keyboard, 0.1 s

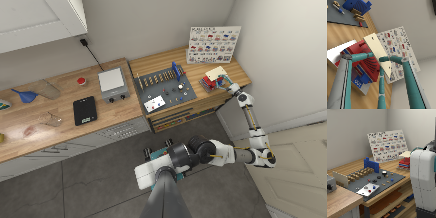R 445 839 612, -42 25 88, 71 -52 48, 28, tips 0 -27 200, -4 0 192, -26 16 203. Base. Camera 973, -1 93 36, 100 1 0

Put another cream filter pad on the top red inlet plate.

> f1 z9
